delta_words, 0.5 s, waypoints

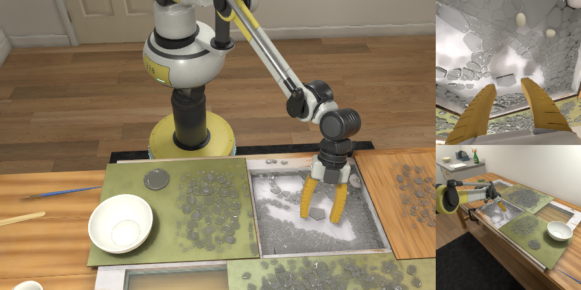R 264 808 461, -8 90 -43, 98 0 -20, 58. Camera 817, 0 75 66, 100 0 0

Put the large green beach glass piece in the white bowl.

R right 1 down 4 tipaway 0 close 1
